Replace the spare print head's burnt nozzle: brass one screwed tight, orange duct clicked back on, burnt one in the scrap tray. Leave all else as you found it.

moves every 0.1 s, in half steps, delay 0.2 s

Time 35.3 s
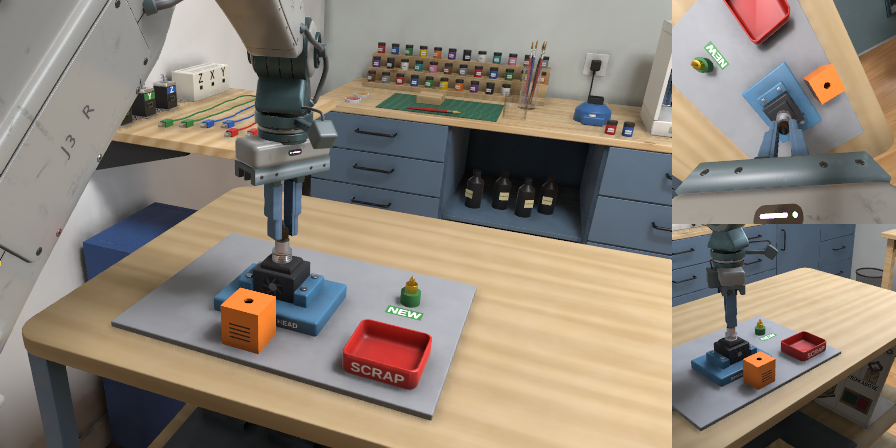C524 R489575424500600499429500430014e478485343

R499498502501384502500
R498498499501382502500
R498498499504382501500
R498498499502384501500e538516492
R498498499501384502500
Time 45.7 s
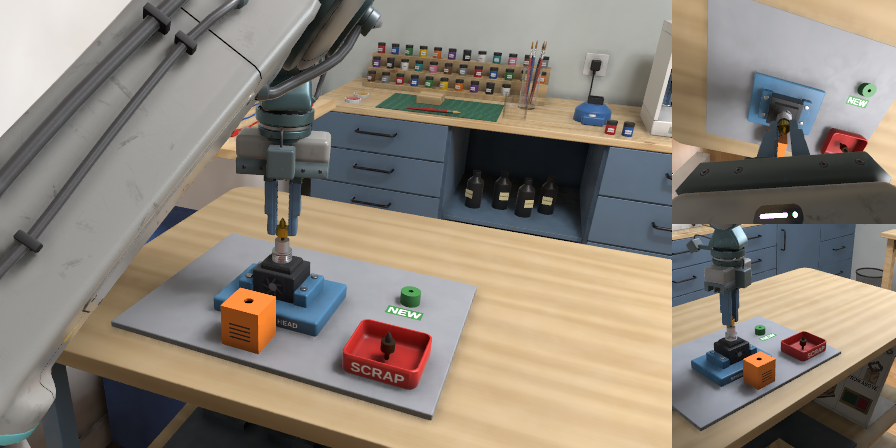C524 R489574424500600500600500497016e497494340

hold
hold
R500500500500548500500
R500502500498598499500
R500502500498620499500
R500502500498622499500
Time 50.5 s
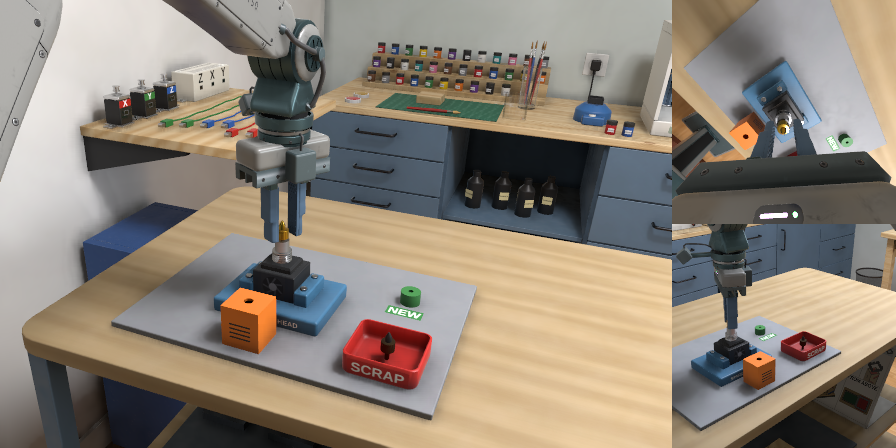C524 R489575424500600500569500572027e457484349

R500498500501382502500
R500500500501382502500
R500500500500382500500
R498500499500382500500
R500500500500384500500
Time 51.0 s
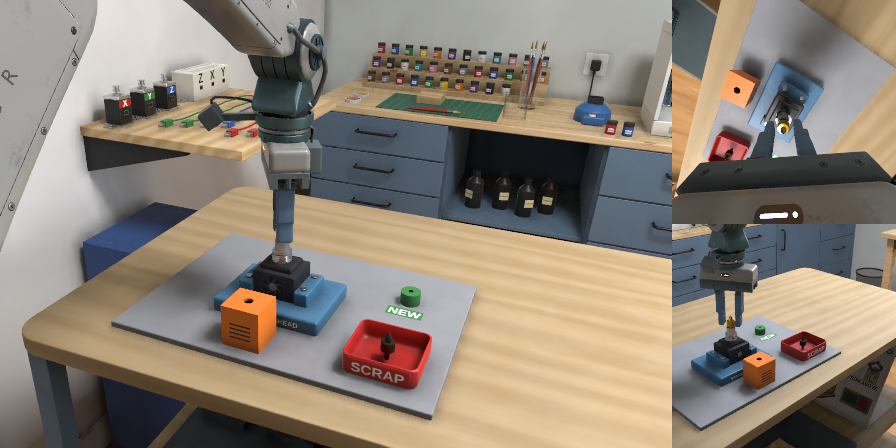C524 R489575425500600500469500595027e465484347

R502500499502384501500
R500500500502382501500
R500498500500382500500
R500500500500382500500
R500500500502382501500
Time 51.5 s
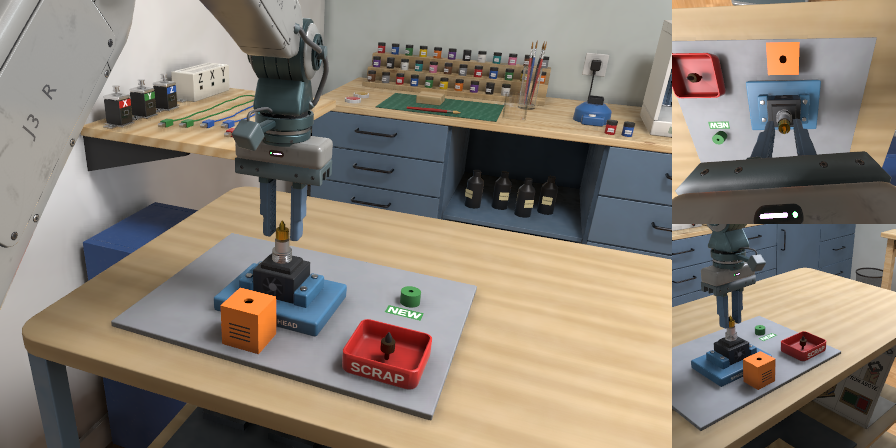C524 R489575425500600500402500519027e472484345

R501500498502382501500
R501498498500382500500
R500500500500384500500
R500500500502384501500
R500500500502382501500
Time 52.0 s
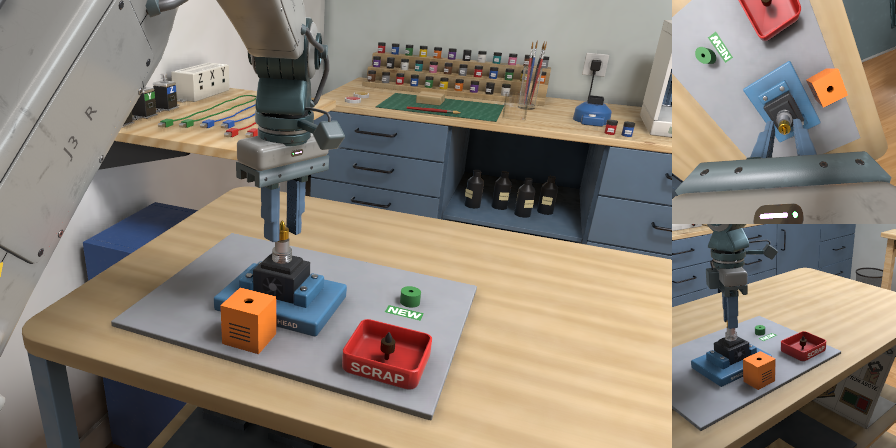C524 R489575424500600500436500423027e480485343

R500498500502382501500
R500500500500382500500
R500500500500382500500
R500500500502382501500
R500500500502384501500
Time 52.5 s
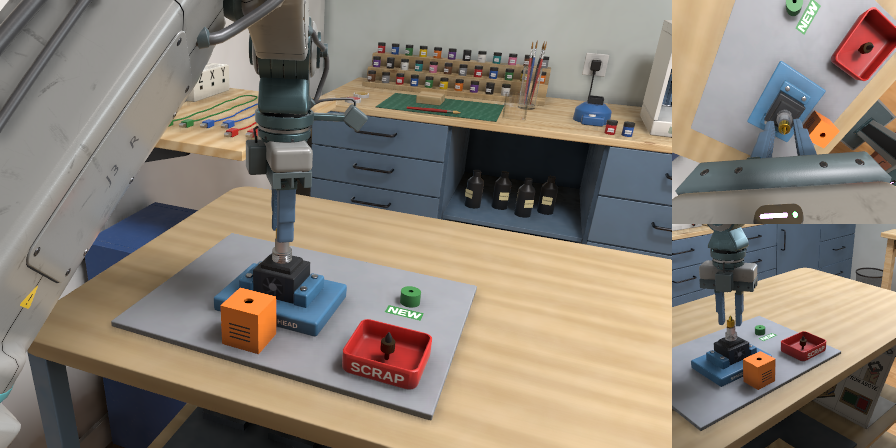C524 R489575424500600500536500407027e488488341

R500498500502390501500e535522493
R500500500500430500500
R501500498500474500474
hold
hold
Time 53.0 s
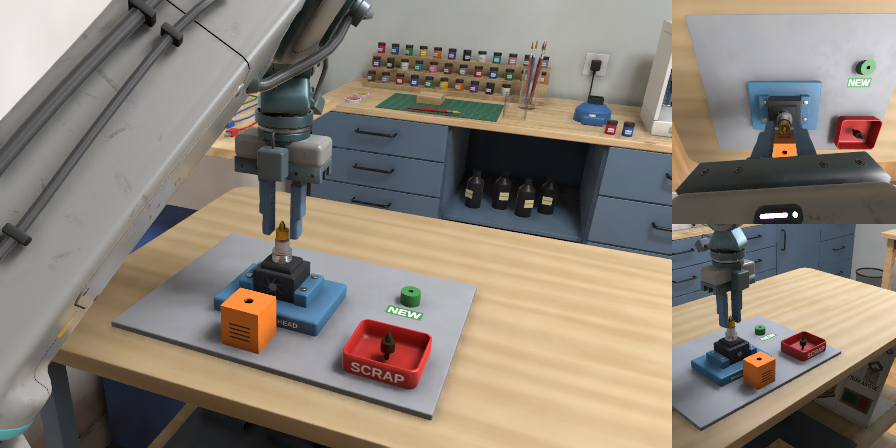C524 R490575425500600500597500474027e495493340

hold
hold
hold
R500500500499546502500
R500500500498594501500
R500500500498616499500
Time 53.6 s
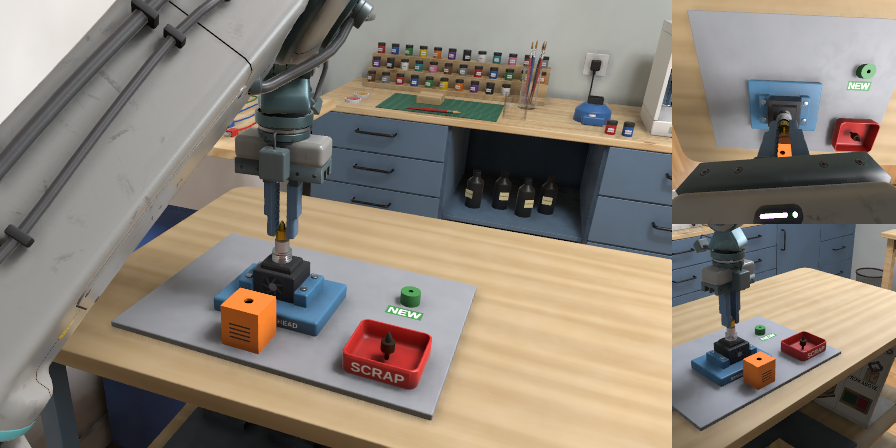C524 R489575425500600500596500473015e495493340

R500500500498618499500
R500500500498618499500
R500500500498616499500
R500500500498616499500
R499500502496618499500
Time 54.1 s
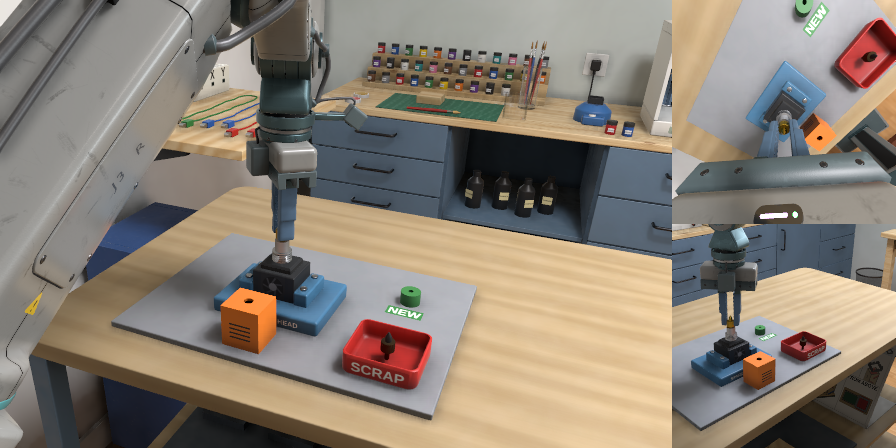C524 R489575424499600501525501403015e488489341

R499500502496618499500
R499500502496618499500
R499500502498618499500
R499502502498618499500
R499502502500616500500
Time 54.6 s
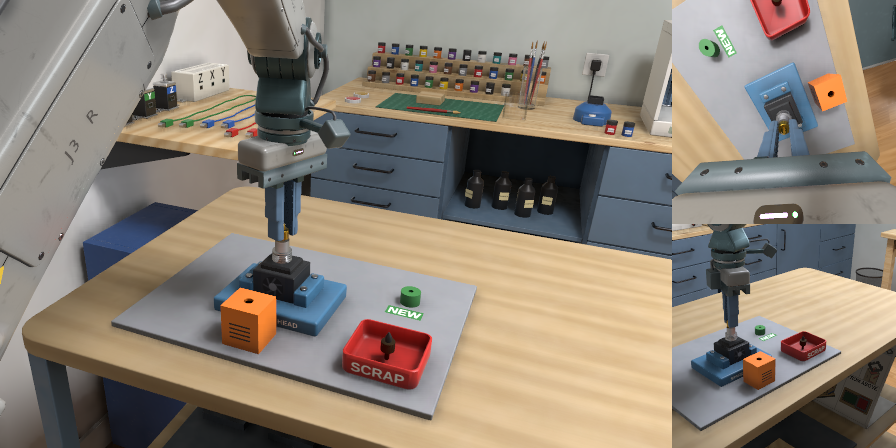C524 R489575424500600500427500432015e479485343

R501502502500616500500
R501502502500618500500
R501502502500618500500
R501502502498618499500
R501502502498618499500e479500509
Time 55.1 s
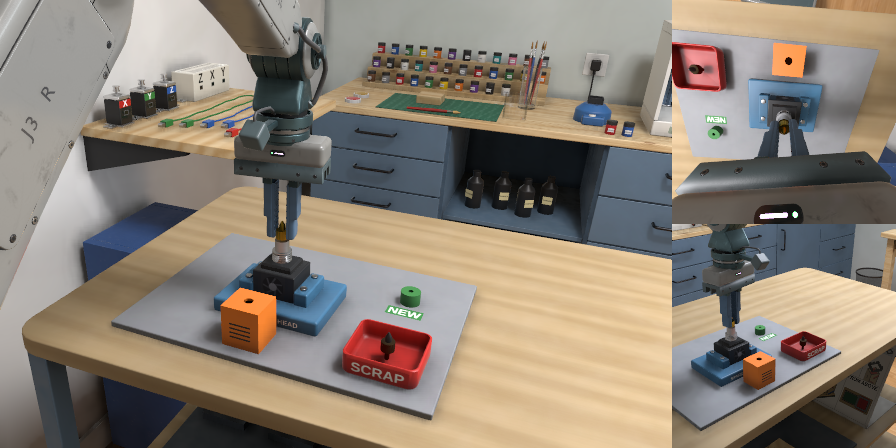C524 R489575424500600500405500530014e471484345

R501502502500616500500
R501502502501616498500
R503502503499618498500
R504502501498618499500
R504502501498618499500
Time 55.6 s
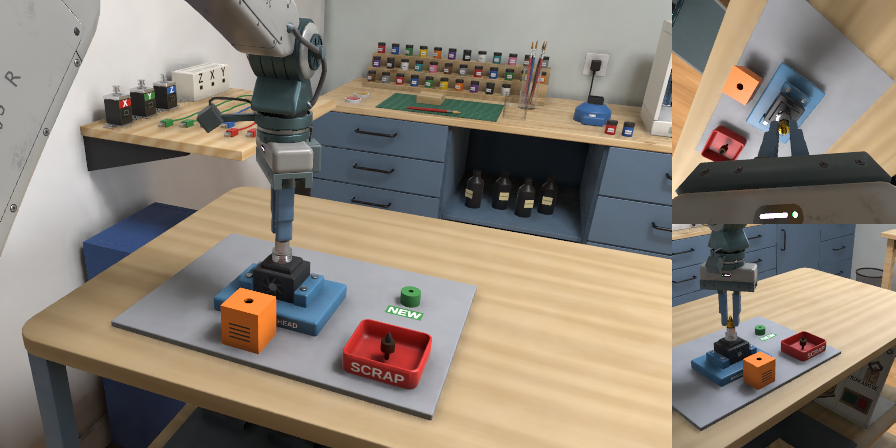C524 R489575424500600500480500598014e465484347

R504502501499618498500
R502502501499618498500
R502502501498618499500
R502502499498616499500
R502502499498616499500
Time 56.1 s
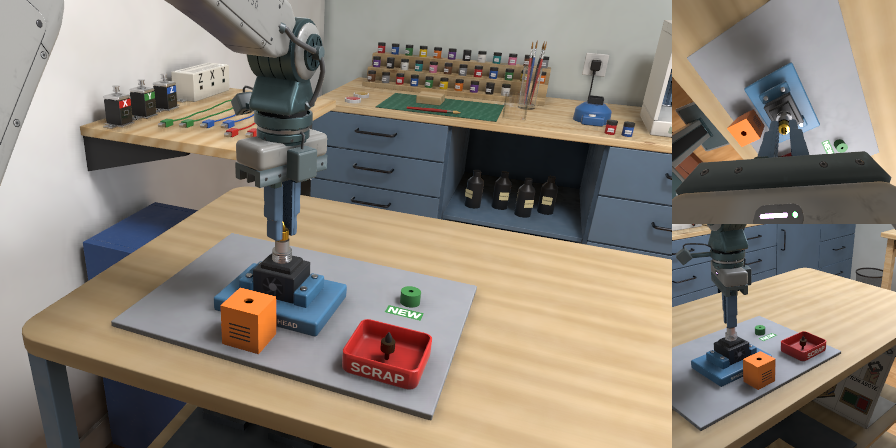C524 R489575425500600500576500564014e457485349

R502502499498618499500
R502502499498610499500
R502500499499570498500
R502500501501526498512
R502500501500504500500
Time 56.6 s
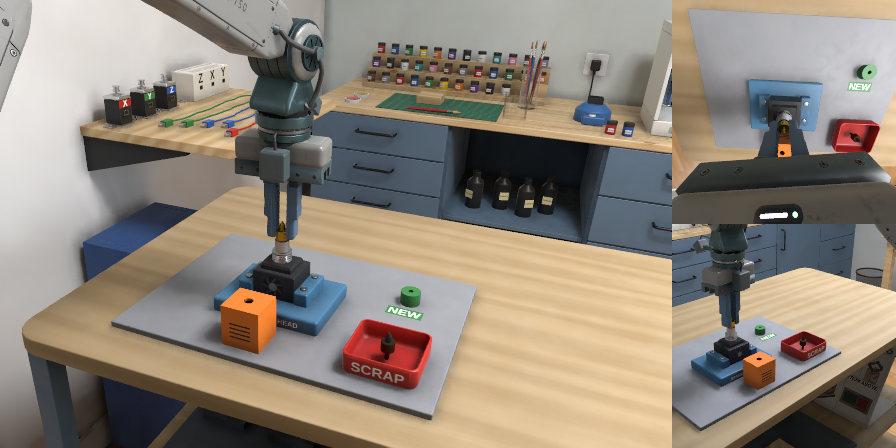C524 R489575425499600500595501470014e450487352

hold
R498502499
hold
hold
hold
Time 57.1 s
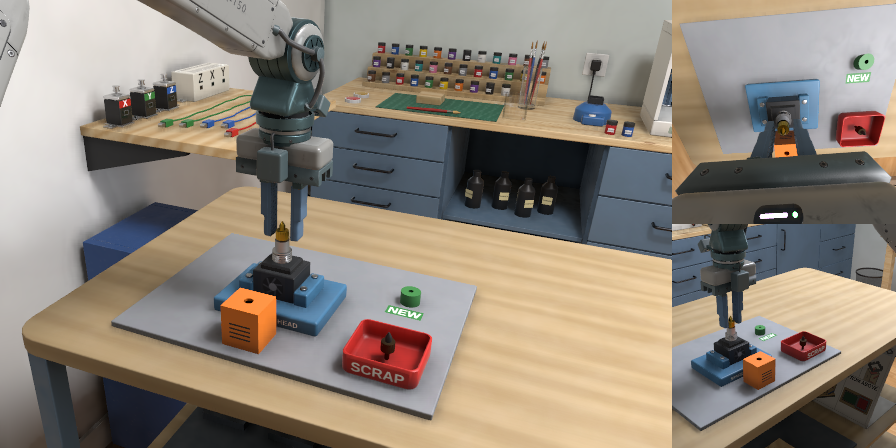C524 R489575424500600500594500465026e449487353

R500500500500452500500
R502500499500406500500
R504498499500384500500
R500498500502382501500
R498500499502382501500
R500500500500384500500
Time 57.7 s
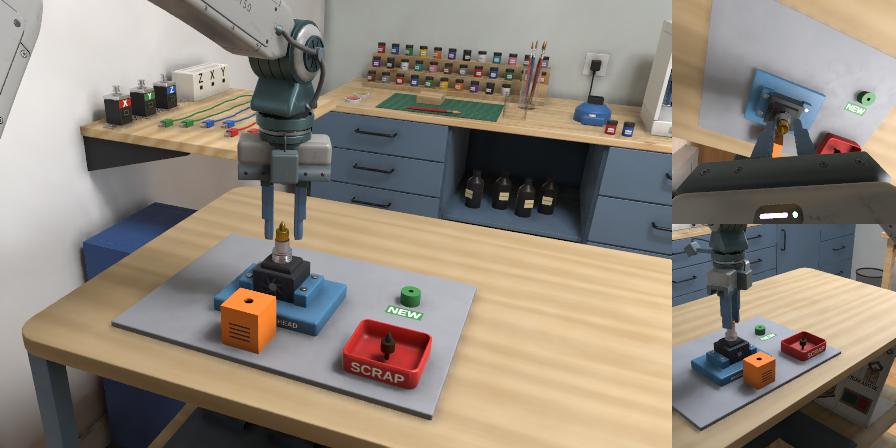C524 R489575424500600500598500518026e453486351

R500500500500384500500
R500500500500382500500
R501500498500382500500
R500500500499382502500
R500500500499382502500
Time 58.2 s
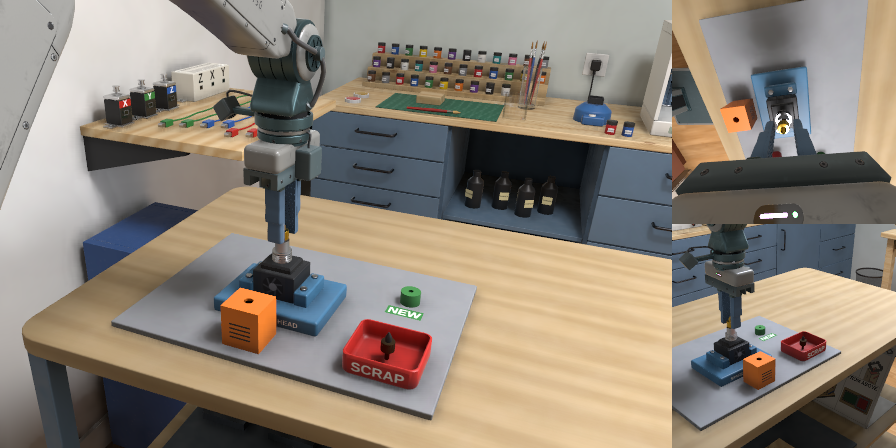C524 R489575424500600500531500595026e460484348

R500500500502382501500
R500500500502382501500
R500498500500382500500
R500500500500384500500
R500500500502384501500
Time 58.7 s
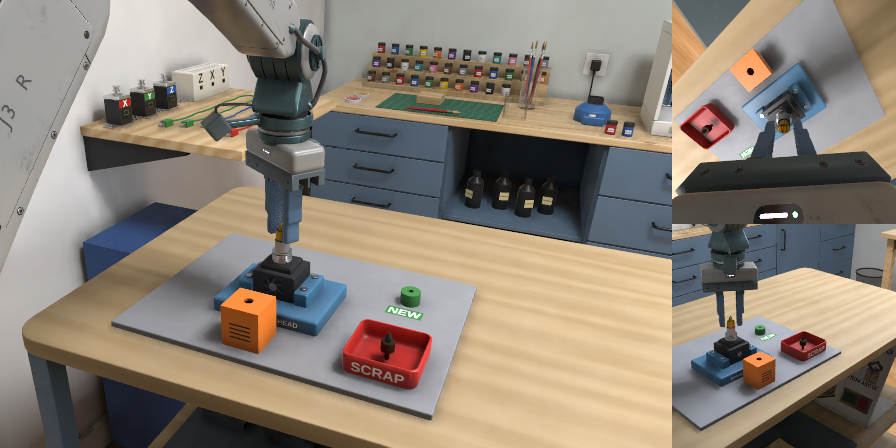C524 R489575424500600500432500573026e467484346

R500500500501382502500
R500500500500382500500
R500500500500382500500
R501500498500382500500
R502500499502382501500
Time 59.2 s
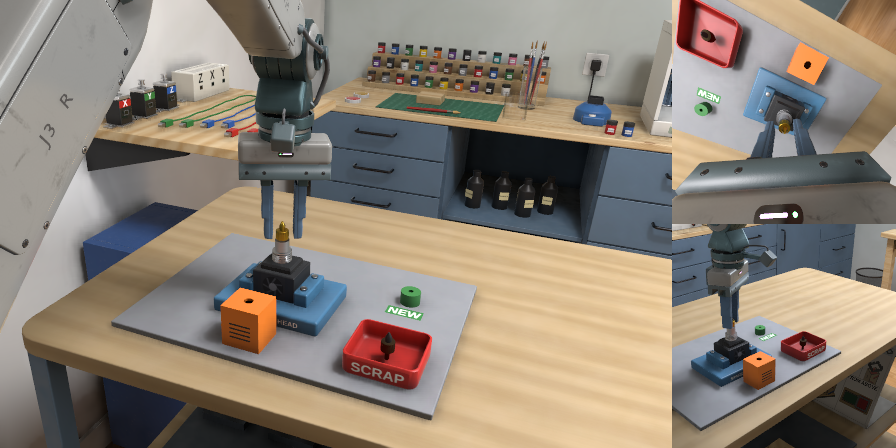C524 R489575425500600500403500476026e475485344

R500500500502384501500
R498498499502384501500
R500498500502382501500e538514492
R500500500502382501500
R500500500500382500500
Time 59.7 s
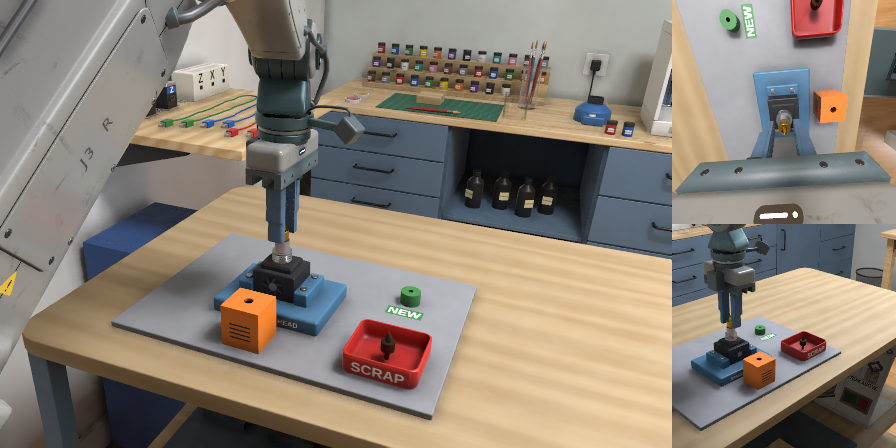C524 R489575424500600500474500403026e483487342

R500500500500382500500
R500500500502382501500
R500500500502384501500
R498500499502390501500
R500500500500430500500
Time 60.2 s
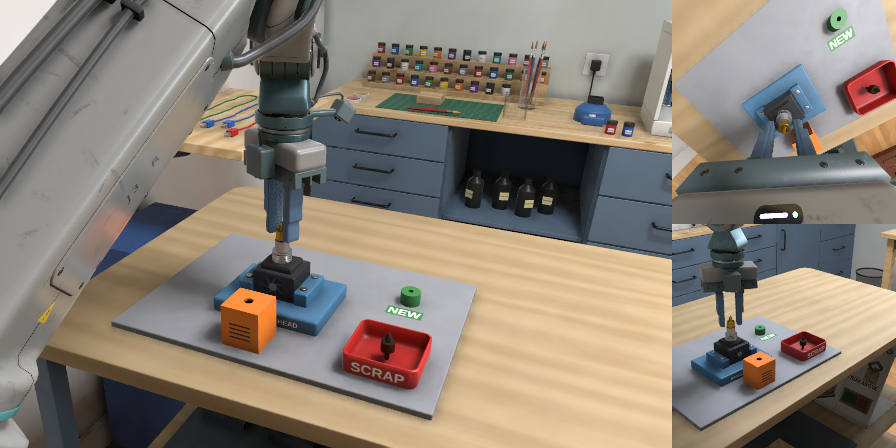C524 R489575425500600500573500431026e492491341

R502500501500474500474
R500500500
hold
hold
hold
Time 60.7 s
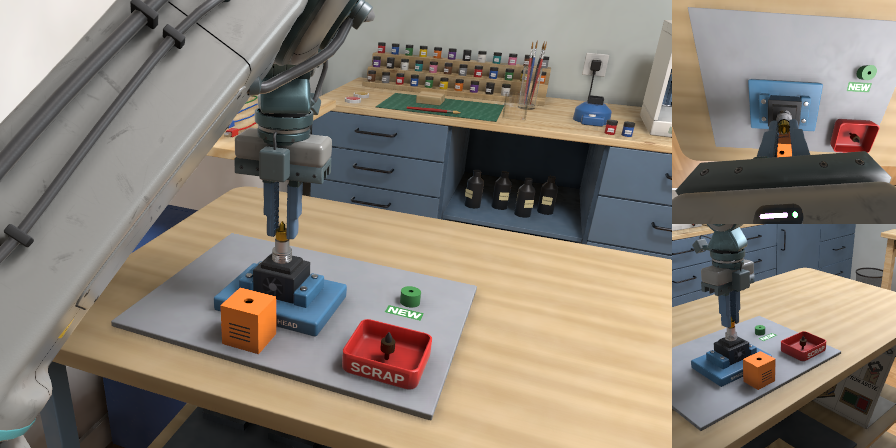C524 R489575425500600500597500477016e495493340

hold
R500500500500546500500
R500500500500594500500
R500500500498616499500
R500502500498618499500
R500502500498618499500
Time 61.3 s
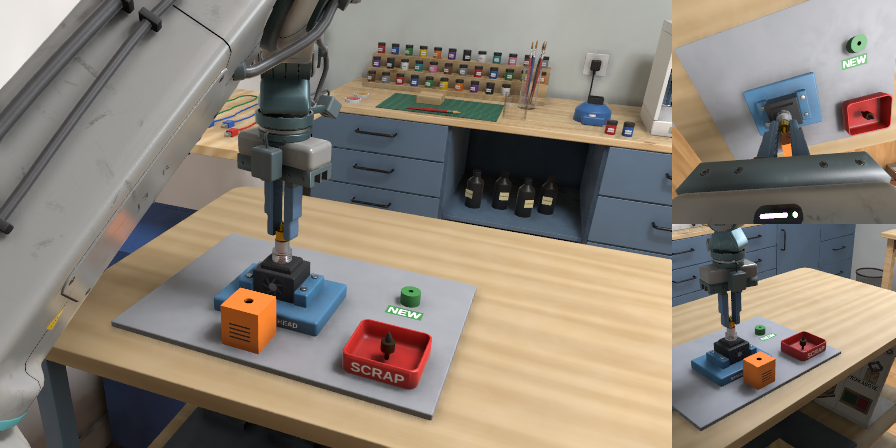C524 R489575425500600500578500438015e493491340

R500502500498618499500
R500502500498618499500
R500502500498618499500
R500502500498618499500
R499502502498618499500
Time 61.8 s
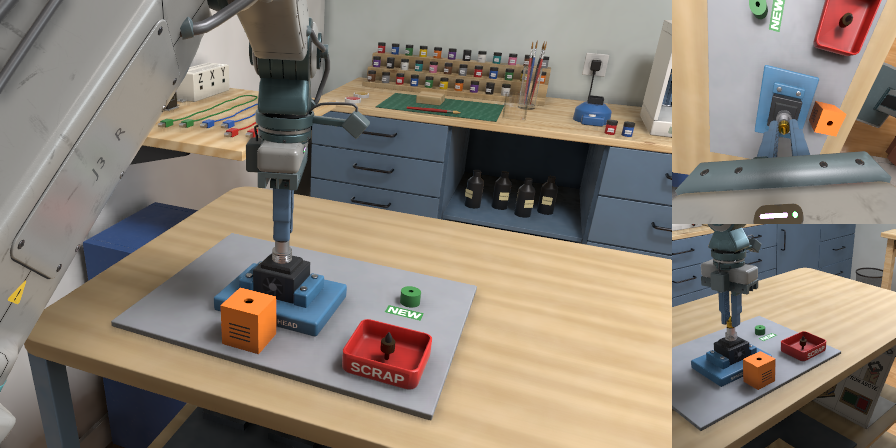C524 R489575424500600500483500401015e484487342

R499502502498618499500
R499502502498616499500
R501502502498616499500e479496509
R501502502498618501500
R501502502500618500500
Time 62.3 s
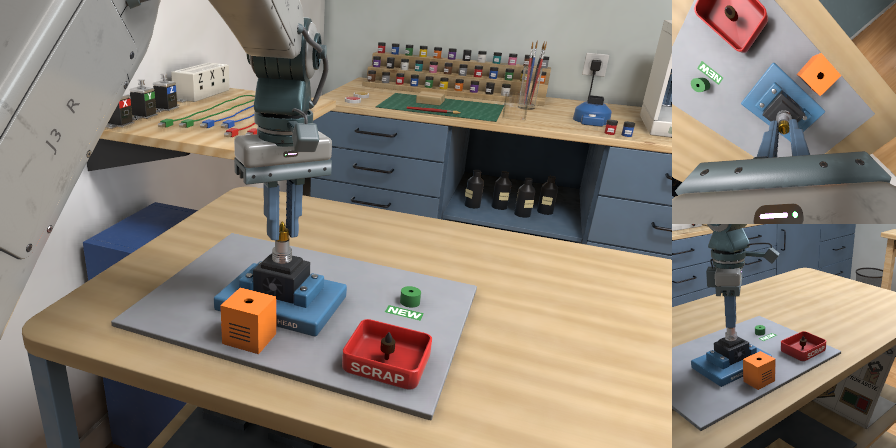C524 R489575424500600500406500467015e476485343

R501502502500618500500
R501502502500618500500
R503502503498618499500
R503502503498618499500
R504502501499618498500
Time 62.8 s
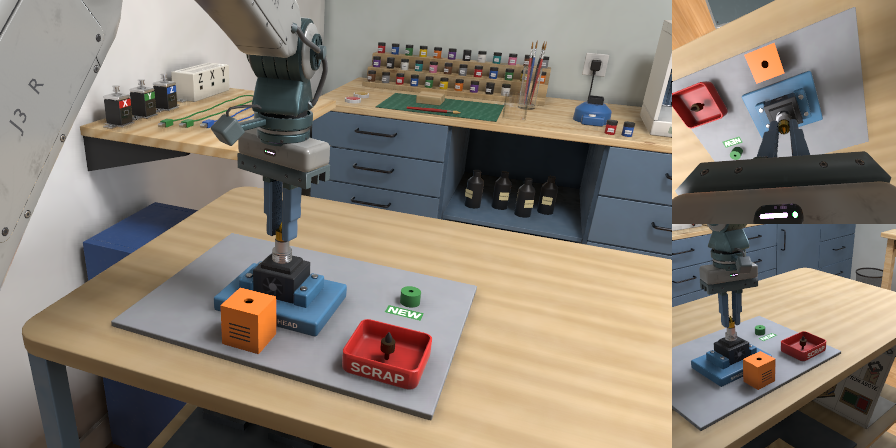C524 R489575424500600500426500567015e469484345

R504502501501618498500
R504502501499618498500
R504502501499618498500
R504502501499618498500
R504502499498618499500
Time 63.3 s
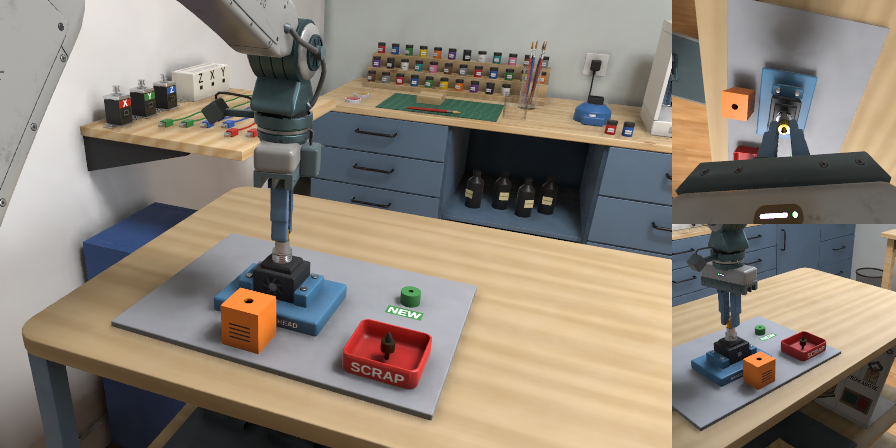C524 R489575424500600500523500597015e461484348

R504502499498618499500
R504502499498618499500
R504502499498618499500
R504502499498618499500
R504502499498610499500
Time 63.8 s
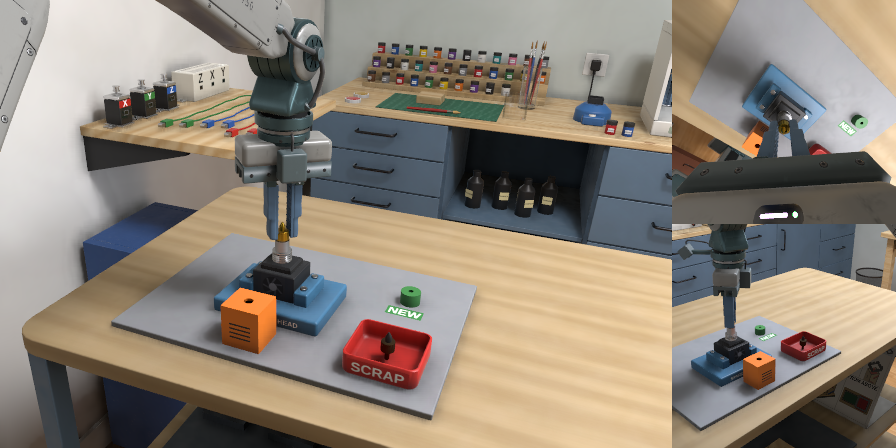C524 R489575425499600501596500527015e454485350

R502502499498570499500
R502502499498526499511
R502502499498504499500
hold
hold
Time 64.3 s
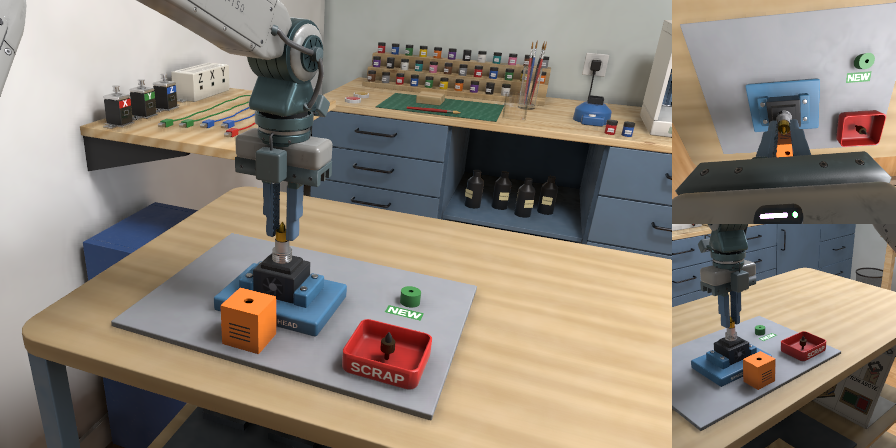C524 R489575424500600500593500464027e448487353

hold
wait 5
R498500499500454500500
R498500499500406500500
R500498500502384501500
R500498500502382501500
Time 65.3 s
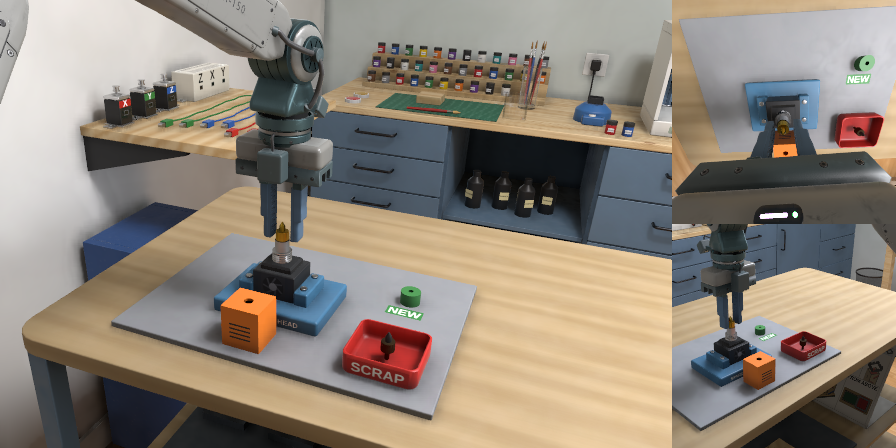C524 R489575424500600500597500476026e449487353

R500500500502382501500
R500500500500384500500
R500500500500384500500
R500498500499382502500
R500500500499382502500
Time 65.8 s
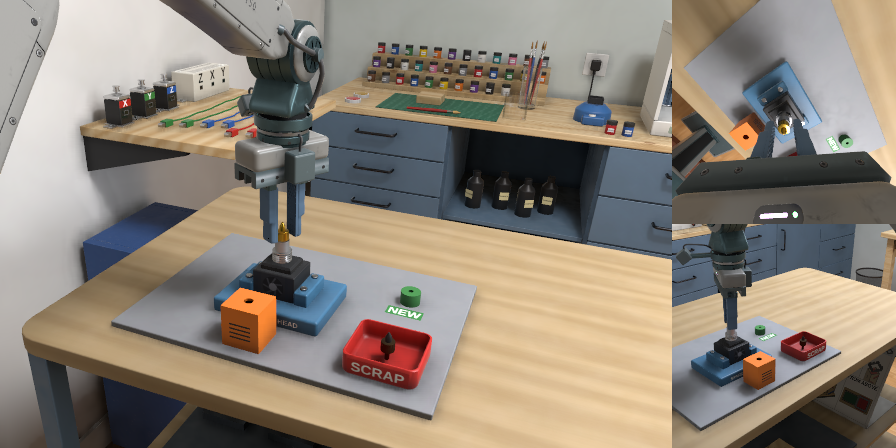C524 R489575424500600500569500573026e457484349

R502500501502384501500
R500500500502384501500
R500500500500384500500
R500500500500382500500
R500500500500382500500
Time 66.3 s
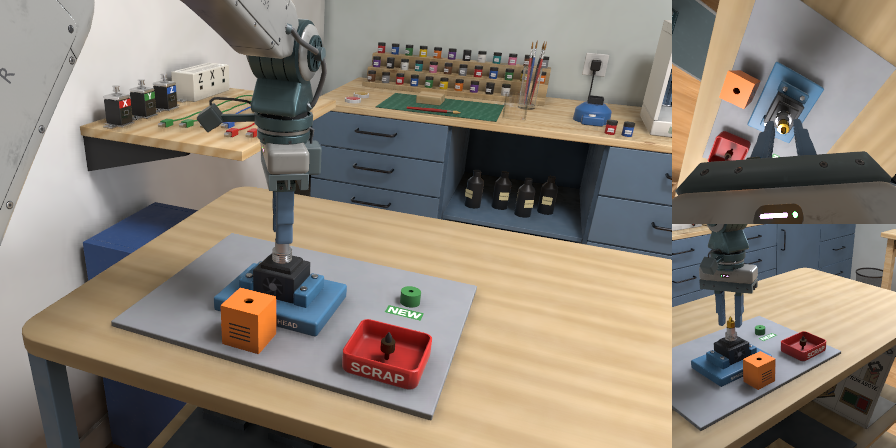C524 R489575424500600500470500595026e464484347

R501500498502384501500
R500500500501384502500
R500500500500382500500
R500500500500382500500
R500500500500384500500
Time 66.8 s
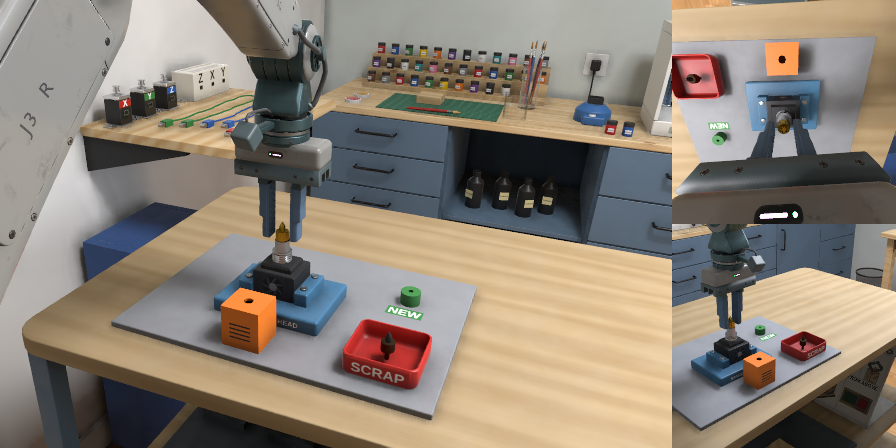C524 R489575425500600500402500520026e472484345

R501498498502384501500e536508489
R501500498502382501500
R501500498502382501500
R499500502500384500500
R500500500500384500500
